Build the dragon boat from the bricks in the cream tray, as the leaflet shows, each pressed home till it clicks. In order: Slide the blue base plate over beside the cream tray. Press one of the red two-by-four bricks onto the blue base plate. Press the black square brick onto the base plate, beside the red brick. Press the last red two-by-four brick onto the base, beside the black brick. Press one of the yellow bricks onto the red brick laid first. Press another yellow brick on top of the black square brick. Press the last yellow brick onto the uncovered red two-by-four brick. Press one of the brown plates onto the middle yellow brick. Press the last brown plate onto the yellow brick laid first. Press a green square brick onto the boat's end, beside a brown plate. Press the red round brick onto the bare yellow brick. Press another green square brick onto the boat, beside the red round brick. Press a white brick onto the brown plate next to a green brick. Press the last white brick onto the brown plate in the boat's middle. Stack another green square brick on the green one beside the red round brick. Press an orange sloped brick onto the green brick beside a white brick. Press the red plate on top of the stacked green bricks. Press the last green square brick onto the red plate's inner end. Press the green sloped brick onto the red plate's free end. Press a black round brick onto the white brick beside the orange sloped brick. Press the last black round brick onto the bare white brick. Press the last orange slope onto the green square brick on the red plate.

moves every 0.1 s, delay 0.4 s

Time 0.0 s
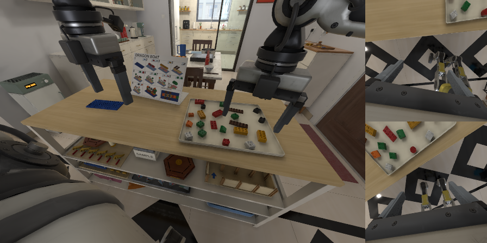C540 R541550310500600500585500448110e590505258 L455538320500600500585500448110e394494283 E532540

hold
B504500505
B514500519
B528501537
R500501502 L500501502 B540502552
B547503562
R499500501 B549503565
L499500500 B546502562
B539502553
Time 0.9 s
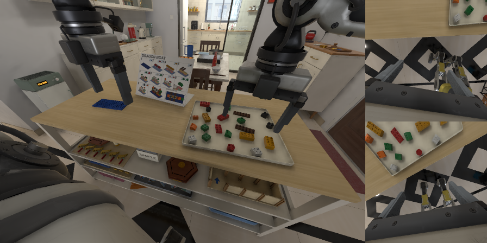C540 R541550310500600500585500448110e590505254 L455538320500600500585500448110e394494284 E532540

B529501539
B515501520
R500500499 B503500502
R501499498 L501499498 B498500487
B498500475
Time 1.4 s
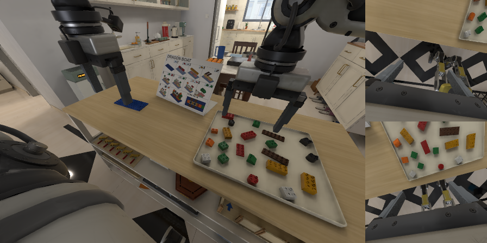C540 R541550310500600500585500448110e589505255 L454538320500600500585500448110e393494283 E532540

B499500464
R501501500 B499500453
L501500500 B499500444
B499500435
B499500429
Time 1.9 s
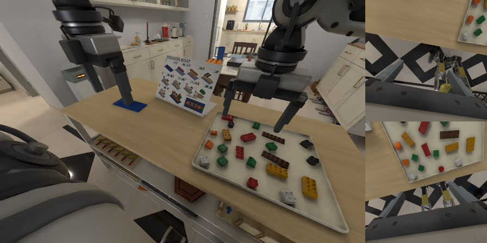C540 R541550310500600500585500448110e590505259 L455538320500600500585500448110e393494282 E532540

B498500424
B498500422
B498500421
R501500500 B498501423
B498501426
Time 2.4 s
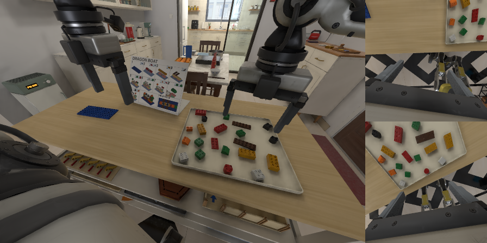C540 R542550310500600500585500448110e589505260 L455538320500600500585500448110e392493281 E532540

B498500431
B498500438
R500500500 B499500447
B499500457
B499500468
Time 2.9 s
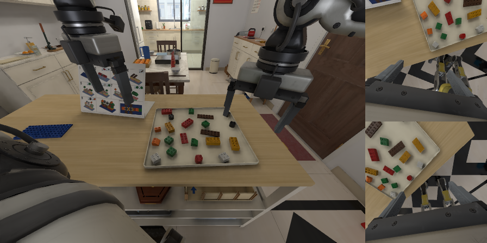C540 R542550310500600500585500448110e590505260 L455538320500600500585500448110e392493281 E532540

R499500500 B499500480
L499500499 B500500491
R498500501 L498500500
L499500500
hold
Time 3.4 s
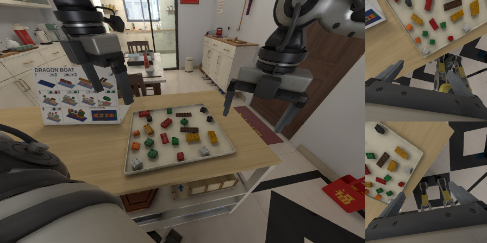C540 R542550310500600500585500448110e590505258 L455538320500600500585500448110e393493283 E532540

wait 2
E502500
E519503
E548507
E579512
E598514
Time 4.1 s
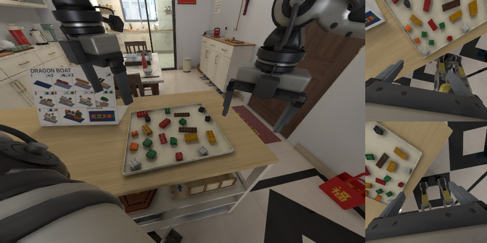C540 R541550310500600500585500448110e590505258 L455538320500600500585500448110e394494283 E532540

E597514
E574510
hold
hold
hold
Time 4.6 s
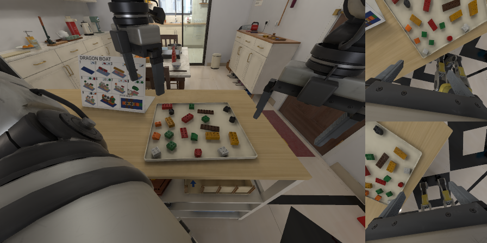C542 R561549297500600500568500427110e594504233 L480537329500600500569500427110e412493310 E547542

hold
hold
hold
hold
L486500509499502501500
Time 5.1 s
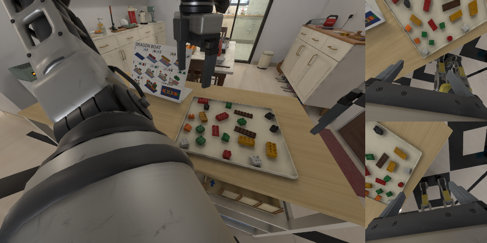C544 R576549279500600500548500412110e592503210 L506537331500600500548500412110e435492330 E562544

L472500519499504502500e480521498
L459500528499506503500e473510482
L451500533499507504500e471497468
L446499535499508504500e474492463
L444500536499508504500e480499472
L443500537499508504500e485506483
L444500538499508505500e489506489
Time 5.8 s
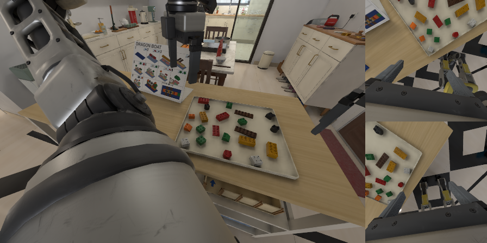C544 R576549279500600500547500412110e592503209 L496537338498600499543500410110e428497327 E562544

L444499537500508505500e495495487
L444499537500508505500e498494491
L444499537500508505500e499500498
L444501537500508505500e501504505
L445503537500508505500e504500507
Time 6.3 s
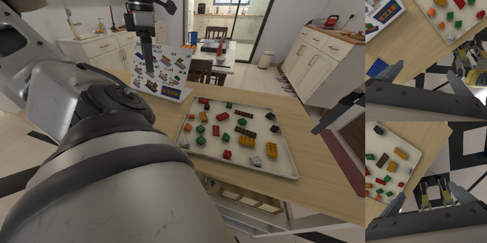C544 R576549279500600500547500412110e592503209 L467537357492600496530499405110e418498315 E562544

L445505537500508505500e508495508
L445510537500508505500e508500513
L445515537501508505500e507507518
L447521536501508505500
L450527534501508505500
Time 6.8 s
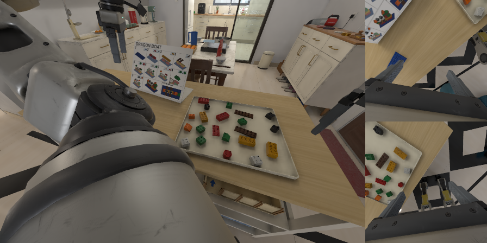C544 R576549279500600500547500412110e592503209 L438537376484599497516499401110e418498314 E562544

L454535531501508505500
L458541529501508506500
L464548525501508506500
L469553521501508505500
L476557517501508505500
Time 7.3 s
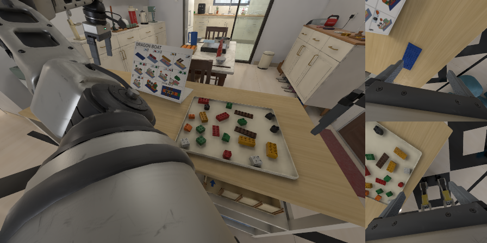C544 R576549279500600500547500412110e592503209 L411547395477597499502499400110e422503324 E562544

L481559513501508505500
L487559510501508505500
L492555507502507504500
L496545504501506503500
L498533502501504502500
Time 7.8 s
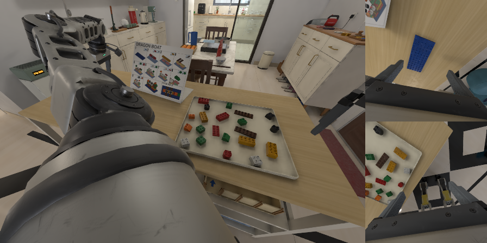C544 R576549279500600500547500412110e592503209 L393573407469595503488499401110e426518335 E562544

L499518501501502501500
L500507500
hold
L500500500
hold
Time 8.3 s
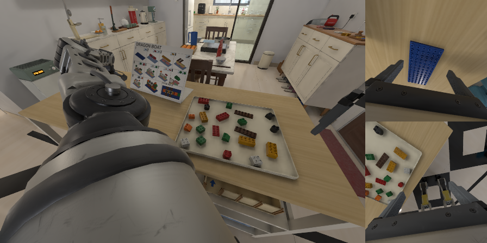C544 R576549279500600500547500412110e592503209 L389599410464593509477500403110e429528339 E562544

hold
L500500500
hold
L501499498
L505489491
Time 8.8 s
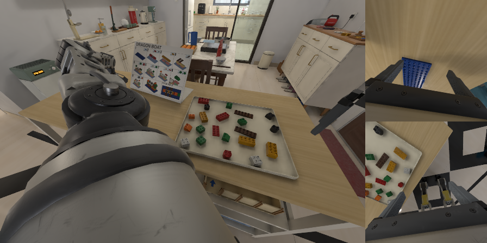C544 R576549279500600500547500412110e592503209 L389601410464593509476500403110e429529339 E562544

L510477483
L517477473
L523487466e479466469
L526494461
L529497454499500500500
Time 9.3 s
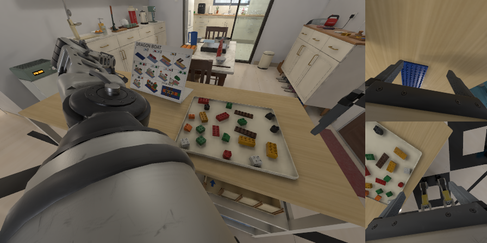C544 R576549279500600500547500412110e592503209 L390599408464593509476500403110e427526336 E562544

L531499451
L527501457
L520502468
L511502483
L504501494
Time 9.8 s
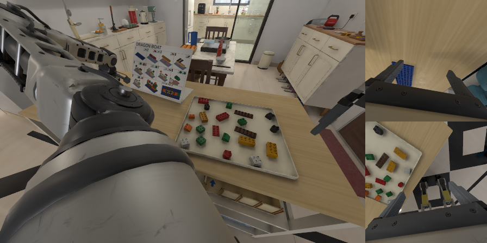C544 R576549279500600500547500412110e592503209 L402592390463592510476500403110e416509320 E562544

hold
hold
B500500499
B500500493
B499500482
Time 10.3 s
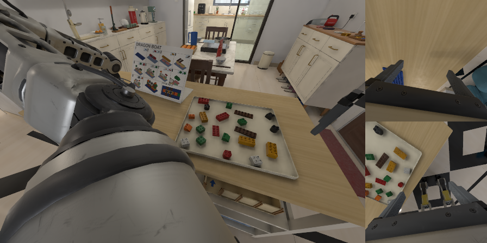C544 R576549279500600500547500412110e592503209 L411592376463593509476500403110e414502313 E562544

L500500500 B498500469
L501500500 B498500456
R501500499 L501500501 B497500446
B497500437
L501499500 B496500431
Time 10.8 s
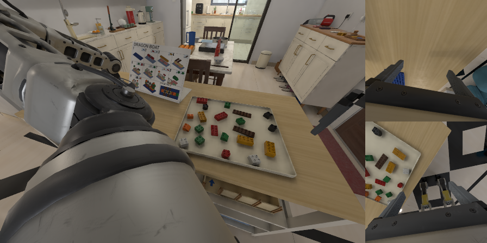C544 R576549279500600500547500412110e592503209 L411592376464593509476500403110e414503313 E562544

L501500500500501500500 B496500426
B496501423
L500500500 B497501422
R500500500 B497500423
B496500427
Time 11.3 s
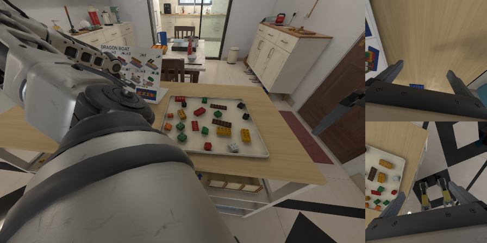C544 R576549279500600500547500412110e592503209 L411592377464593509476500403110e414503313 E562544

B496500433
B497500441
L499501500 B498500450
B498500460
R499500500 L499500499 B498500472
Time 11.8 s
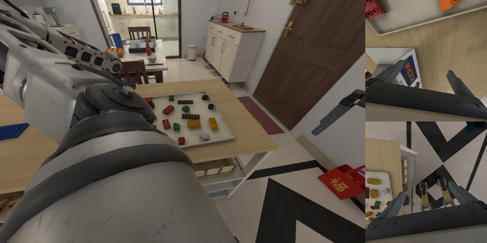C544 R576549279500600500547500412110e592503209 L411592377464593509475500403110e414503313 E562544

B499500485
R499500501 L498500500 B497500498
B487500507
B472500515
B458500521
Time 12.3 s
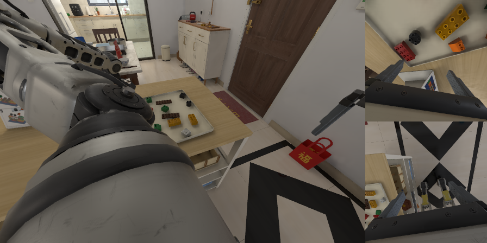C544 R576549279500600500547500412110e592503209 L411592376464593509475499403110e414503313 E562544

B447499526
R499499500 L499500499500499500500 B441498528
B439498530
B441498529
B446499527
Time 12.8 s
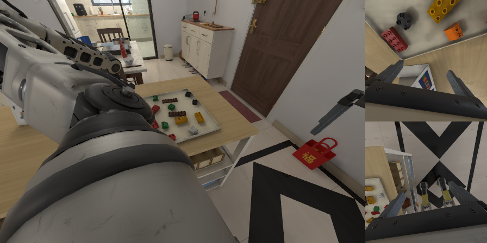C544 R576549279499600500548500412110e592503209 L410592376463593509475500403110e414503312 E562544

B455499522
B468500516
L502500501 B483500509
hold
L502500501500500500500
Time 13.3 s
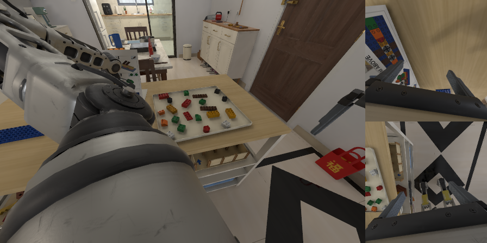C544 R576549279500600500547500412110e592503210 L410592376464593509476500403110e414503313 E562544

hold
hold
hold
hold
hold
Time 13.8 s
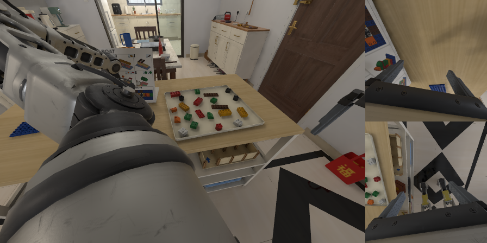C544 R576549279500600500547500412110e592503209 L410592376464593509476500403110e414503313 E562544

L485500497500497501500
L469500493500494502500
L454500490501492502500
L446499488501490502500
L441499486500489503500
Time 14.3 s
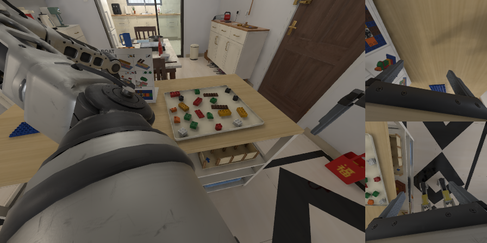C544 R576549279500600500547500412110e592503209 L410592376464593509476500403110e414503313 E562544

L440499486500488504500
L440500486500488504500
L440500486500488503500
L439500486500489503500
L440501486500489504500
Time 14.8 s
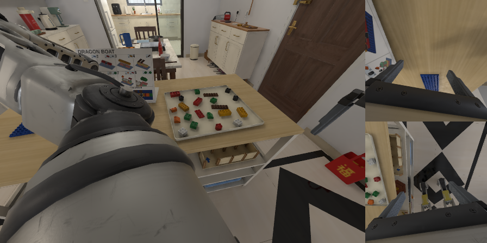C544 R576549279500600500547500412110e592503209 L383592370458591502493499400110e412503308 E562544

L444505487500489504500
L450510489500490503500
L464516492500492503500
L479519495499494503500
L491513499
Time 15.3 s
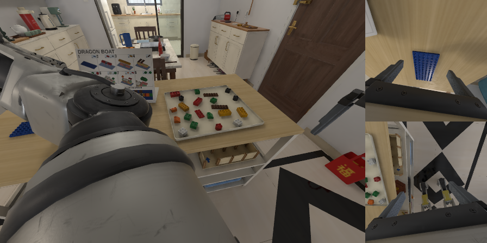C544 R576549279500600500547500412110e592503209 L351592363454588493515500401110e408513308 E562544

L498506501
hold
hold
L500500500
hold
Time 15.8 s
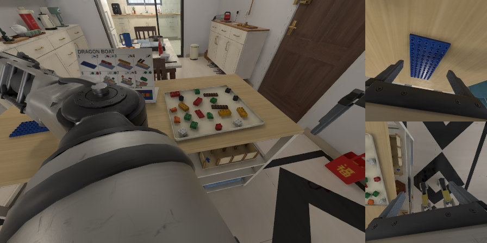C544 R576549279500600500547500412110e592503209 L337600359452587487526500403110e409529315 E562544

hold
L506504503
L511508506501499500500
L511512506
L508513504
Re500500500 L504515503e500514500
L502515502e500517499
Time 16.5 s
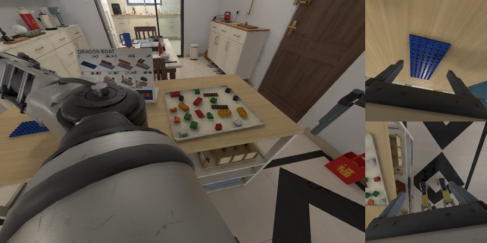C544 R576549279500600500547500412110e592503209 L338600360452587487526500403110e409529315 E562544

L500513500e500516498
L500508499
L500504500
hold
hold
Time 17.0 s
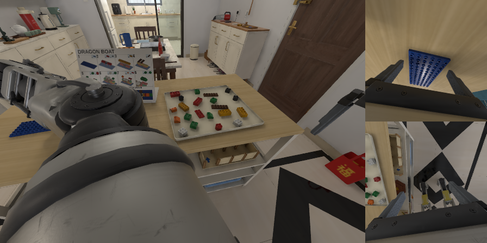C544 R576549279500600500547500412110e592503209 L342607362452587487527501404110e409534315 E562544

hold
L500500500500500500460
L500500500500500500460
L500500500500500500460
L500500500500500500490
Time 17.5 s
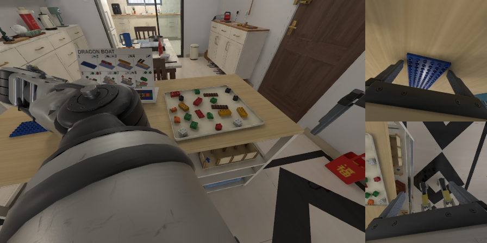C544 R576549279500600500547500412110e592503209 L342610362452587487527501404110e410537315 E562544

L502500500500500500490
L505500500499499499490
L509500501499497499500
L516500503500495500500
L522500505500493500500
L525500505499491500500
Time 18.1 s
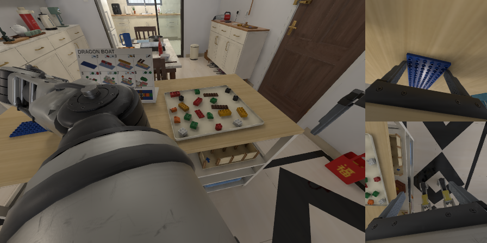C544 R576549279500600500547500412110e592503209 L342610362452587487527501404095e409536315 E562544

L527500505499491500500
L528500505500491500500
L527500505500491499500
L527500505500490499500
L527500505500490500500
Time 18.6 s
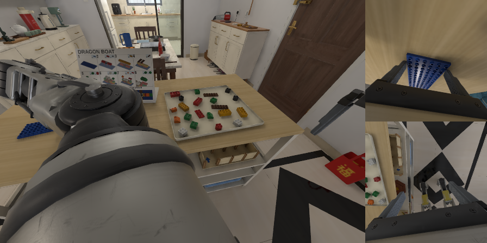C544 R576549279500600500547500412110e592503209 L353610364454587481538500408095e410533316 E562544

L526500505500491500500
L526500505499491500500
L526500505499491500500
L526500504500490500500
L526500504500490500500
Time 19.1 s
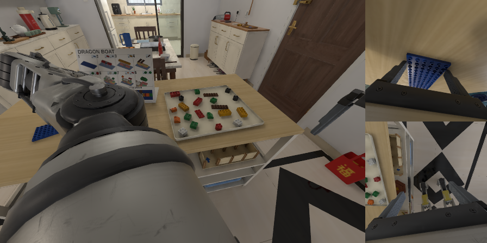C544 R576549279500600500547500412110e592503209 L367610366458587473554500416095e412531320 E562544

L526499504500491500500
L526499504500491500500
L525500504500491500500
L524500504499491500500
L525500504499491499500
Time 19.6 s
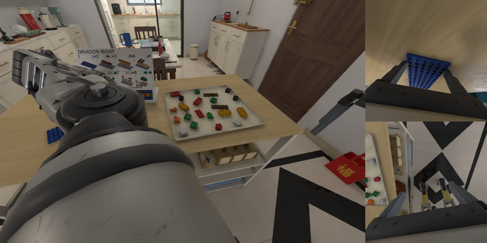C544 R576549279500600500547500412110e592503209 L381610369463587466568500427095e415530324 E562544

L525500503500490500500
L525500503500490500500
L525499503500491500500
L524499503500491500500
L524500502500491500500
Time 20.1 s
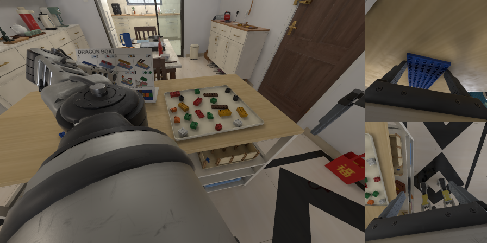C544 R576549279500600500547500412110e592503209 L394610371470587460579499439095e418531328 E562544

L524500502500490500500
L525500502499490500500
L525500502499491500500
L524500502500491500500
L524499502500491500500
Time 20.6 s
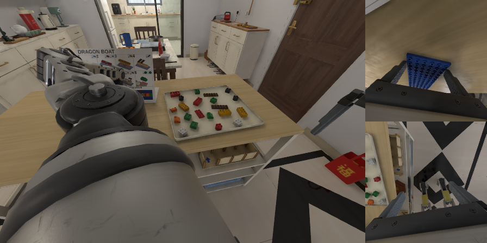C544 R576549279500600500547500412110e592503209 L407610372477587456589500454095e421531331 E562544

L523499502500491500500
L524500501500491499500
L524500501500490499500
L524500501499490500500
L523500501499491500500
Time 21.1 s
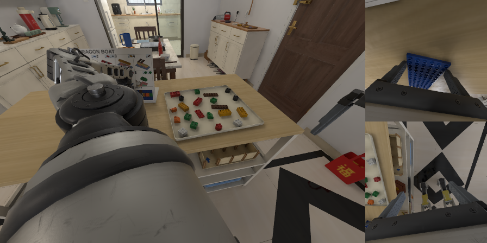C544 R576549279500600500547500412110e592503209 L420609374485587452595500470095e424532334 E562544

L523499500500491500500
L524499500500491500500
L524500500500491500500
L524500499500490500500
L523499499500490500500
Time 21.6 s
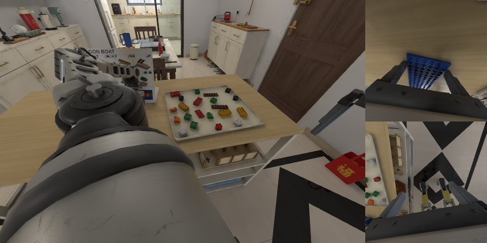C544 R576549279500600500547500412110e592503209 L433610374494586450599499487095e426533336 E562544

L523499499500491500500
L523500499500491500500
L524500499499491499500
L522500499499491499500
L520500499500492500500e500505499
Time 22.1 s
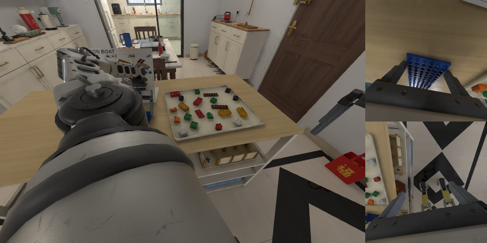C544 R576549279500600500547500412110e592503209 L446609374503587450600500505095e427533337 E562544

L516499499500494500500e499505499
L510500499500496500500e500501500
L506500499
L502500499500499500500
L500500500
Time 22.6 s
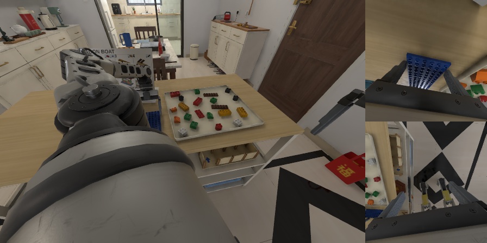C544 R576549279500600500547500412110e592503209 L457609373511587451598500521095e428533338 E562544

hold
hold
L500500500499500500514
hold
hold
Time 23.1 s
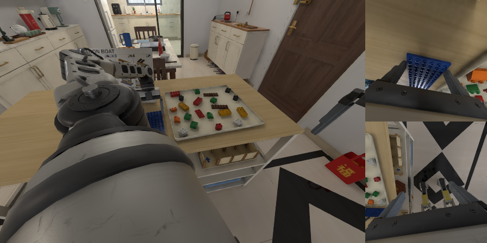C544 R576549279500600500547500412110e592503209 L459609373512587452597500524095e428533338 E562544

hold
L500492500
L500478499
L501464493
L502455484
L504461471
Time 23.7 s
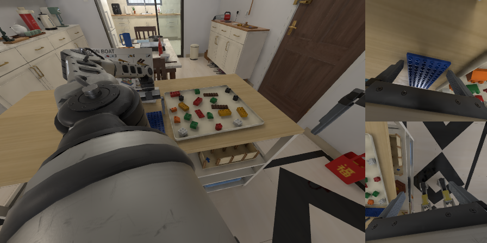C544 R576549279500600500547500412110e592503209 L459609373512586451597500524109e429533338 E562544

L507477459e475501472
L508491456e478503473
L507497462e483503477
L505499474e490501486
L503500488
